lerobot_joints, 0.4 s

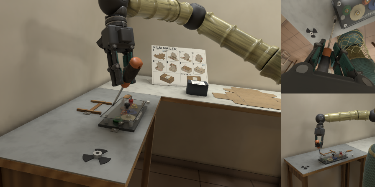R joints 119 28 71 91 -44 -80 -75, 720 11 182, -24 28 -93, -77 -64 1, 26. Torso joints 450. Base. Camera 624 590 293, 7 -97 -25, -99 -10 9
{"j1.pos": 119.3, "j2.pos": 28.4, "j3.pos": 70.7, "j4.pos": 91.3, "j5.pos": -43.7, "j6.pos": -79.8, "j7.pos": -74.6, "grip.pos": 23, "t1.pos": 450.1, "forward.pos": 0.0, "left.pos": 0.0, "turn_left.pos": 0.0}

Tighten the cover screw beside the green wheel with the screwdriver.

{"j1.pos": 114.6, "j2.pos": 36.3, "j3.pos": 72.8, "j4.pos": 88.4, "j5.pos": -33.4, "j6.pos": -73.0, "j7.pos": -70.4, "grip.pos": 0, "t1.pos": 450.1, "forward.pos": 0.0, "left.pos": 0.0, "turn_left.pos": 0.0}
